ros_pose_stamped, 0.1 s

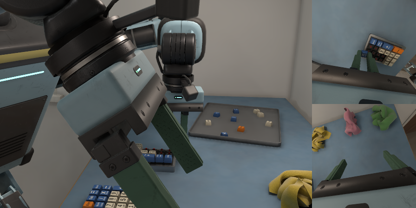R 690 -207 209, 52 22 -83, 39 -92 1, 110. L 460 214 59, -1 1 -100, -85 -53 0, 18. Base. Camera 805 -443 363, -50 82 -28, 85 52 1
right_pose: {position: {x: 0.6903, y: -0.2074, z: 0.2095}, orientation: {x: -0.936, y: -0.190, z: -0.290, w: 0.056}}
right_gripper: {position: 0.1100}
left_pose: {position: {x: 0.4596, y: 0.2138, z: 0.0593}, orientation: {x: -0.874, y: 0.485, z: 0.004, w: 0.002}}
left_gripper: {position: 0.0176}
base: {forward: 0.0000, left: 0.0000, turn_left: 0.000}

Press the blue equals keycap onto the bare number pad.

right_pose: {position: {x: 0.6904, y: -0.2074, z: 0.2097}, orientation: {x: -0.936, y: -0.190, z: -0.290, w: 0.056}}
left_pose: {position: {x: 0.4532, y: 0.1939, z: 0.0544}, orientation: {x: -0.850, y: 0.526, z: 0.001, w: -0.001}}
left_gripper: {position: 0.0118}
base: {forward: -0.0002, left: 0.0000, turn_left: 0.000}
